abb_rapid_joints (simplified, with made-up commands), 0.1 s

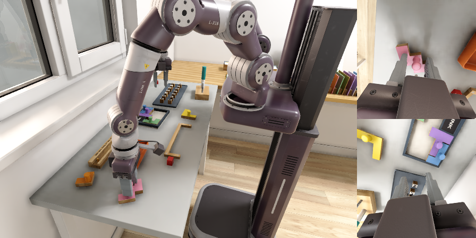R joints -20 34 9 98 0 38 -104, 458 -41 151, 1 1 -100, 83 56 1, 38. L joints 47 35 35 87 0 23 -32, 328 474 31, 0 0 -100, 25 -97 0, 38. Torso joints 695. Base. Camera 53 854 518, 28 -82 -50, -94 -34 3
T_ROB_R: MoveAbsJ [-20.2,33.9,8.9,98.2,0.2,38.1,-103.7], v10, fine, tool0;
T_ROB_R: g_MoveTo 38.4;
T_ROB_L: MoveAbsJ [46.7,34.8,34.8,87.5,-0.4,22.6,-32.1], v10, fine, tool0;
T_ROB_L: g_MoveTo 38.4;
Set_torso [695.4];
Set_base [0.0,0.0,0.0];

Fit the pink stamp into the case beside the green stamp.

T_ROB_R: MoveAbsJ [-15.3,26.8,10.7,106.0,-0.1,36.1,-108.3], v400, fine, tool0;
T_ROB_L: MoveAbsJ [46.7,34.8,34.8,87.5,-0.5,22.5,-32.0], v10, fine, tool0;
Set_base [0.1,0.1,0.0];
